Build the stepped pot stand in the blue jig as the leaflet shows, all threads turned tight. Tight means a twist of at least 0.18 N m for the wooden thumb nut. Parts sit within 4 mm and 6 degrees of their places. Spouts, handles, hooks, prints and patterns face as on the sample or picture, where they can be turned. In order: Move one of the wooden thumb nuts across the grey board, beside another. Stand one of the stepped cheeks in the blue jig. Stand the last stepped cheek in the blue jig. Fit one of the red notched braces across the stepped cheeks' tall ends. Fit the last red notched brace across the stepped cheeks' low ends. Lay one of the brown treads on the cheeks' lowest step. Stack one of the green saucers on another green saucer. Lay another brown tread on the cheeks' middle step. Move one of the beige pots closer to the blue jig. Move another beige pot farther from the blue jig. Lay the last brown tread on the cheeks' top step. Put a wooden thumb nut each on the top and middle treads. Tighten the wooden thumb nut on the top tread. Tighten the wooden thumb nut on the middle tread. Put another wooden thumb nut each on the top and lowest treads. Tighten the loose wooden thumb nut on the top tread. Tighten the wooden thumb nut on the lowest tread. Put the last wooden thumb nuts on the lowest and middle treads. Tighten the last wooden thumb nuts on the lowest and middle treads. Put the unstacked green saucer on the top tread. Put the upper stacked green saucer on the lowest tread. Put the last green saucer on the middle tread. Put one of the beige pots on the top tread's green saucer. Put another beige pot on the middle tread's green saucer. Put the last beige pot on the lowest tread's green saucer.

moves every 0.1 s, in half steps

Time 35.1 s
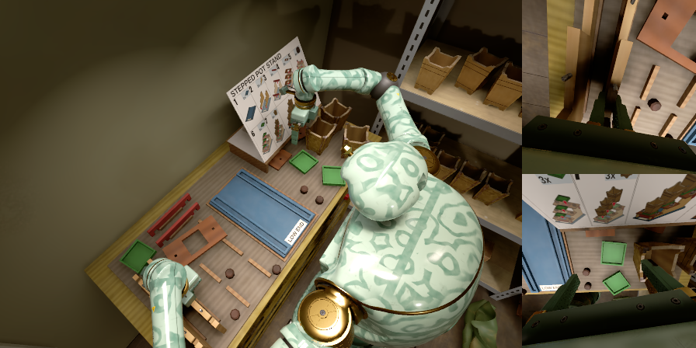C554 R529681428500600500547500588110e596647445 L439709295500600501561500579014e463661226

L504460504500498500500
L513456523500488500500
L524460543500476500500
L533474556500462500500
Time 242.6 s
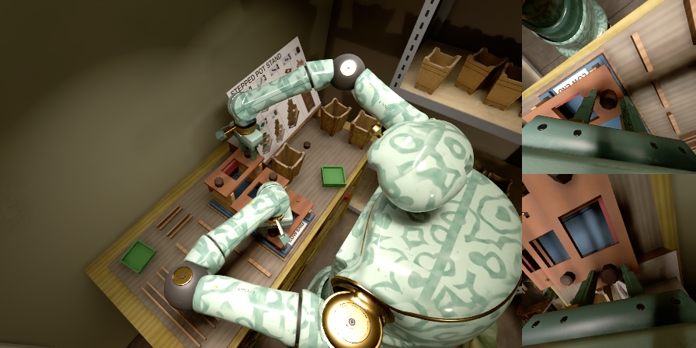C554 R482684405500600500434499575043e551609411 L501709344500600501401500487043e456644288

hold
hold
R500500500500470500500 L502500500500500498477
R500500500500440500500
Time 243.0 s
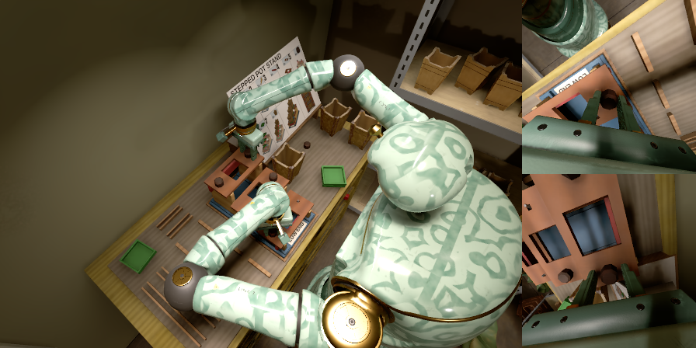C554 R481684405500600500423500564043e551610412 L501709344501600501401501487029e456644287

R502498500500416500500 L502500500
R502498500500398500500 L502500500500506500500
R500500498500392500500e503526514 L502500500500530500500
R500500500500392500500 L502500500500560500500
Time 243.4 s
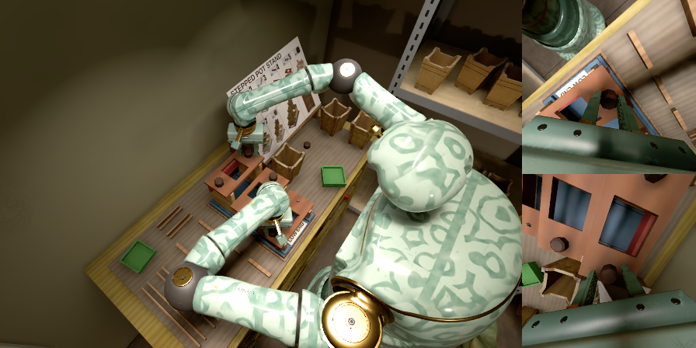C554 R481684405500600500400500497043e552615415 L501709344501600500400501502029e456644287

R502500498500390500500 L502500500500588500500
R502498500500390500500 L502500500500606500500
R500500500500392500500 L502500500500614500500e504532496
R500500500500392500500 L502500500500616500500
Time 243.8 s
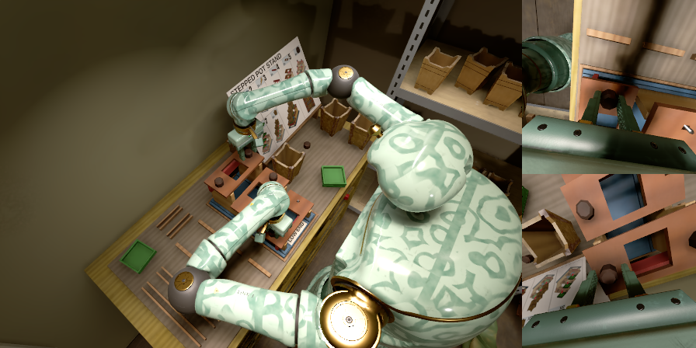C554 R481684405500600501433500426043e552622418 L501709344500600500430500571029e456649287

R502500498500392500500 L502500500500614500500
R502500498500392500500 L502500500500614500500
R502500500500392500500 L500500500500614498500e506534494
R500498500500390500500 L500500500500616498500
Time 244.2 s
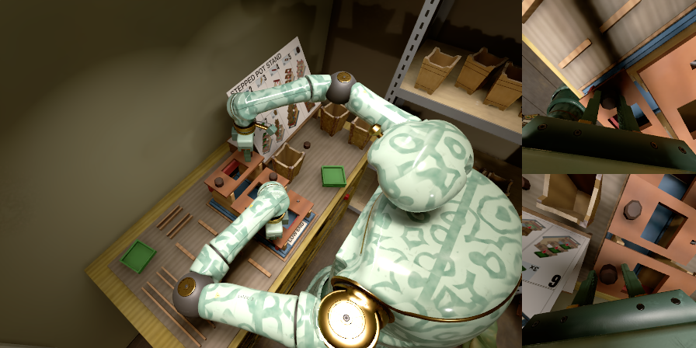C554 R481684405500600501496501400043e553628420 L501709344500600500495500600029e457655286

R500498500500390500500 L500500500500616500500
R500500498500390500500e500522502 L502500500500616500500
R502500498500392500500 L502500500500614500500
R500498500500392500500 L502500500500614500500e510536495
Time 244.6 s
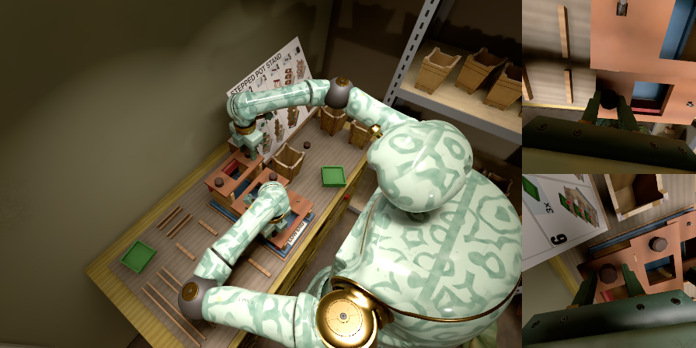C554 R481684405500600501576500435043e552633420 L501709343500600500578500562029e458661285

R502500500500390500500 L502500500500616500500
R502500498500392502500 L502500500500614500500
R502500500500392502500 L502500500500614500500
R500500500500390500500 L502500500500616500500e514538495
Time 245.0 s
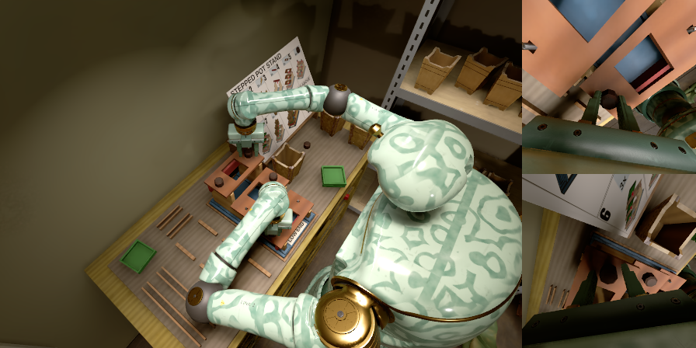C554 R481684406499600500600501510043e552639420 L501709343500600500599500483029e461668285

R500500498500392500500 L502500500500614500500
R500498498500396500500 L502500500500614498500
R502498500500412500500 L502500500500614498500
R502500500500432500500 L502500500500612500500e520538499
